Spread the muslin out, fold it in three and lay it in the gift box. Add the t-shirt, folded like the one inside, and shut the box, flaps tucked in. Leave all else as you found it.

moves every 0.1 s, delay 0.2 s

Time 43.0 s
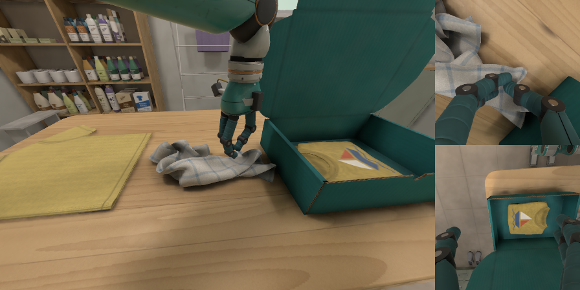C535 R598492296500600500401500489126t500425646i512574647m488574647e636436231 L514550321500600500578500562000t500503642i512498646m488480646e451477284 E494534

R491505498500494500500t500510499i500489499m500489499 Lt500504502i500497501m500504501
R490505498500493500500t500507499i500490499m500490499 Lt500502501i500499500m500505500
R490504498500493500500t500506500i500489500m500489500 Li500501500m500506500
R490504498500493500500t500506500i500488500m500488500 Lt500499501i500502500m500506500
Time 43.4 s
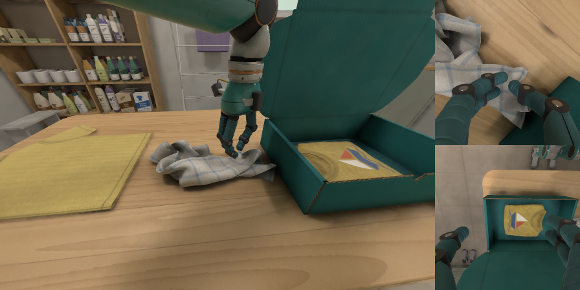C535 R596494295500600500401500483107t500437646i512561647m488561647e635434232 L514550321500600500578500562005t500510644i512492648m488483647e451477284 E494534

R491504498500493500500t500506500i500487500m500487500 Lm500506500
R491504498500493500500t500508500i500488500m500488500 Lt500498500i500502499m500506499
R490505498500493500500t500508500i500488500m500488500 Lt500497500m500506500
R490505498500493500500t500509500i500488500m500488500 Lt500500499i500502499m500501500
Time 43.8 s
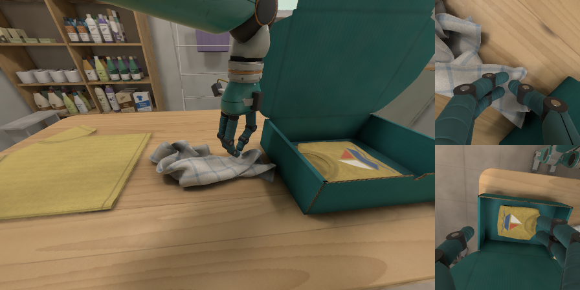C535 R591496294500600500404500471082t500446645i512545646m488545646e633432233 L514550321500600500578500562001t500510645i512494648m488490647e451477284 E494534

R491504498500493500500t500509500i500488500m500488500 Lt500495497i500506497m500504498
R491504498500493500500t500509500i500488500m500488500 Lt500489494i500510495m500508495
R490505498500493501500t500509500i500490500m500490500 Lt500485493i500512494m500511494
R490504498500493501500t500512500i500495500m500495500 Lt500490496i500509496m500507497
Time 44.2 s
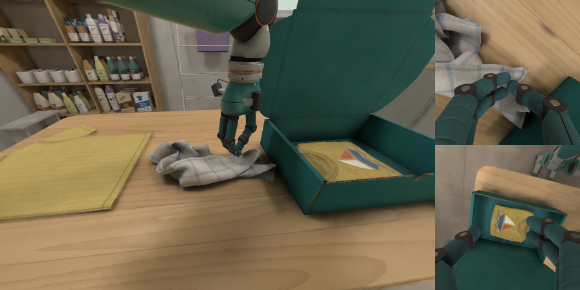C535 R587498293501600500407500462062t500455645i512533647m488533647e631430234 L514550321500600500578500562000t500508644i512496646m488493646e451477284 E494534

R491504498500493500500t500512500i500496500m500496500 Lt500498500i500503499m500501500
R491505498500493500500t500512500 Lt500503501i500500501m500497501
R490505498500494500500t500503499i500496499m500496499 Lm500498501
R491504498500494500500t500512496i500488497m500488497
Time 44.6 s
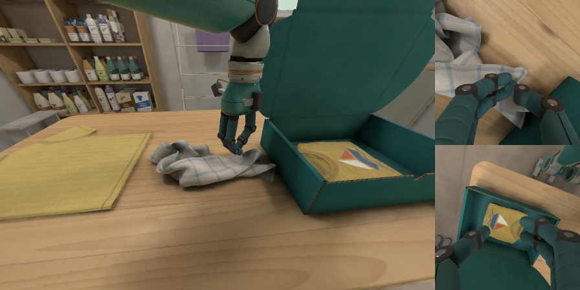C535 R583500292500600500413500451038t500469646i512524647m488524647e629428235 L514550321500600500578500562000t500504643i512498646m488496645e451477284 E494534

R491504498501493500500t500504499i500498499m500498499
R493503499500495500500t500513497i500492498m500492498
R496502500500497500500t500498502i500506502m500506502
R498501500 Lt500499500i500501499
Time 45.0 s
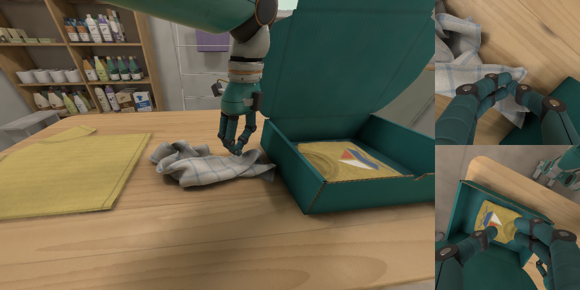C535 R579502291500600500418500443022t500478644i512517645m488517645e627426237 L514550321500600500578500562000t500507644i512497646m488494646e451477284 E494534

hold
hold
hold
hold
hold
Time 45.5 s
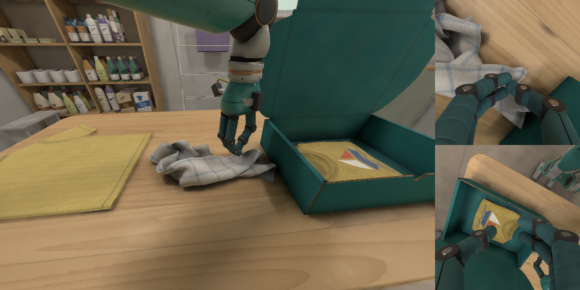C535 R578502291500600500419500442029t500476645i512522647m488522647e627425237 L514550321500600500578500562000t500506644i512497646m488494646e451477284 E494534

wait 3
L500500501500501500500t500502501i500499500m500498501
L501500501500503501500t500511502i500488501m500489501
L502500501500504501500t500521502i500481501m500479501
L502500502499504501500t500522500i500475500m500478500
L501501502499504501500t500516500i500481500
L501501502500503501500m500492500
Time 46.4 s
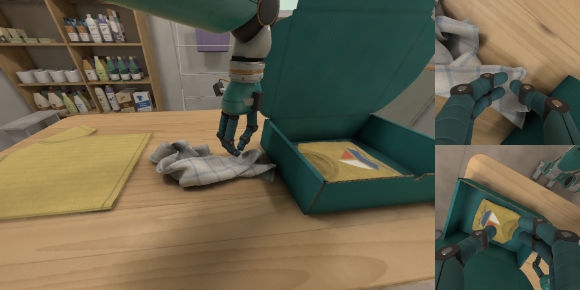C535 R578502291500600500419500442029t500476645i512522647m488522647e627425237 L515550322499600500580501560011t500515646i512489647m488486647e452477284 E494534

L501500502500503501500t500503500
L501500502500504501500
L501500501499504501500
L501500501499504501500
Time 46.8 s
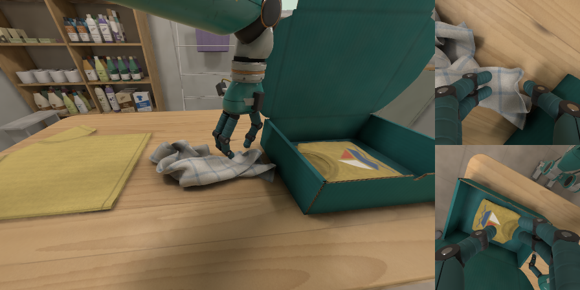C535 R578502291500600500419500442029t500476645i512522647m488522647e627425237 L515550322498600499583503555043t500531646i512471647m488471647e454477284 E494534

L501500502500503501500
L501500502500503501500
L501500502499504501500
L501501501499504500500
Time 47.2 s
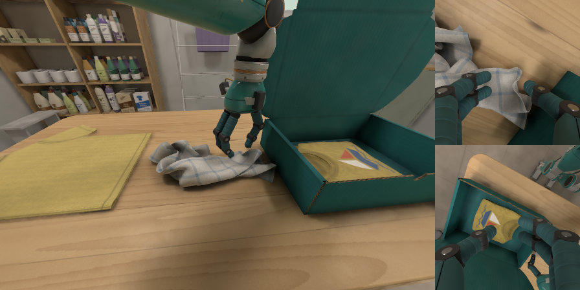C535 R578502291500600500419500442029t500476645i512522647m488522647e627425237 L516550323496600498586504551044t500531645i512470647m488470647e456477284 E494534

L501501501500502500500
hold
hold
hold
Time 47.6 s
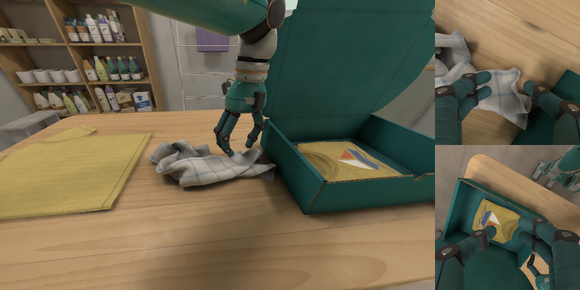C535 R578502291500600500419500442029t500476645i512522647m488522647e627425237 L516551324495600498588505546044t500531645i512470647m488470647e458477283 E494534

L500501500
L500503500
L500504500
L500505500
L500506500
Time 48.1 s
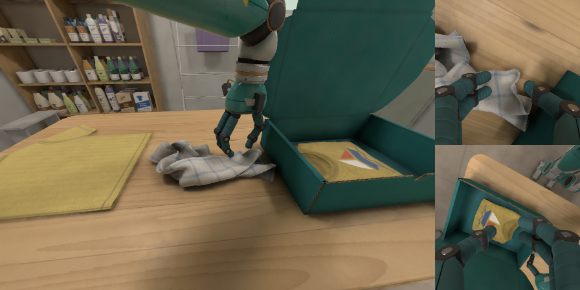C535 R578502291500600500419500442029t500476645i512522647m488522647e627425237 L516551324495600498588505546044t500531645i512470647m488470647e458477283 E494534

L500506500
L500505500
L500505500
L500506500
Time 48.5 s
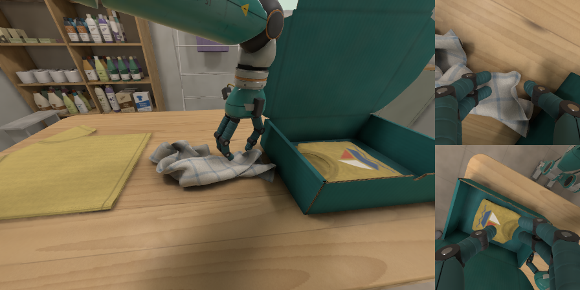C535 R578502291500600500419500442029t500476645i512522647m488522647e627425237 L516554324495600498588505546044t500531645i512470647m488470647e459479283 E494534

L500506500
L500504500
L500503500
hold
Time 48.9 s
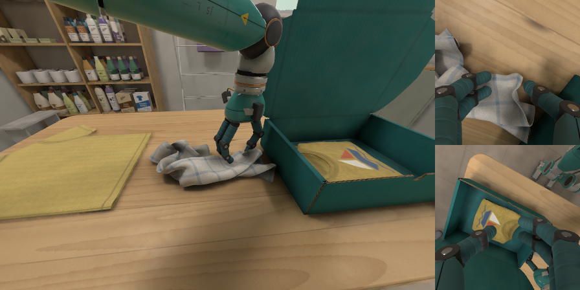C535 R578502291500600500419500442029t500476645i512522647m488522647e627425237 L516556324495600498588505546043t500531645i512470647m488470647e459480283 E494534

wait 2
Lt500496501i500505500m500505500
L499503499500500500500
L499503499500500499500t500496500i500505500m500505500
Lt500494500i500505500m500505500
Li500505500m500505500
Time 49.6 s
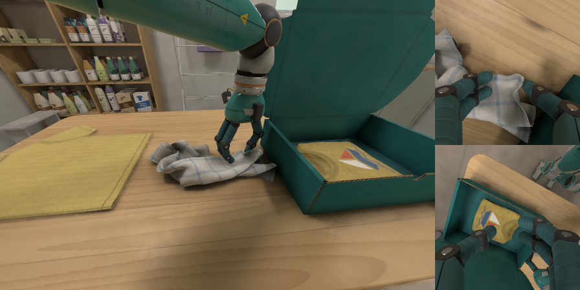C535 R578502291500600500419500442029t500476645i512522647m488522647e626425238 L516556324496600498588504546040t500529646i512473647m488472647e459480283 E494534

Lt500494500i500505500m500505500
Lt500494500i500505500m500505500
Lt500494500i500505500m500505500
L499503500t500494500i500505500m500505500
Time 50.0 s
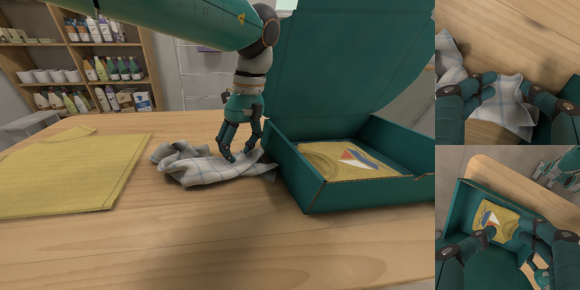C535 R578502291500600500419500442029t500476645i512522647m488522647e627425238 L516556324497600498589503546030t500525646i512479647m488476646e458480283 E494534

Lt500494500i500505500m500505500
Lt500494500i500505500m500505500
Lt500494500i500505500
Lt500494500i500505500m500504501
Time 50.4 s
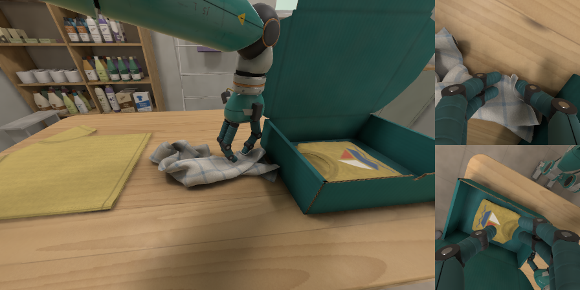C535 R578502291500600500419500442029t500476645i512522647m488522647e627425238 L516556324497600498589503546021t500520646i512483647m488480646e458480283 E494534

Lt500494500i500505500m500504501
Lt500494500i500505500m500505501
Lt500494500i500506500m500505500
Lt500494500i500506500m500500499
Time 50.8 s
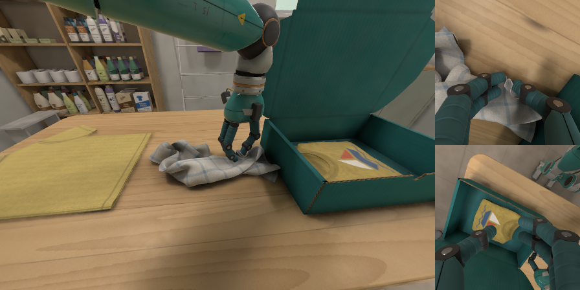C535 R578502291500600500419500442029t500476645i512522647m488522647e627425238 L516556324497600498589504546009t500513646i512490647m488485647e458480283 E494534

Lt500493499i500506499
Lt500492499i500507499m500499500
Lt500492496i500507497m500505499
Lt500480489i500517492m500515495
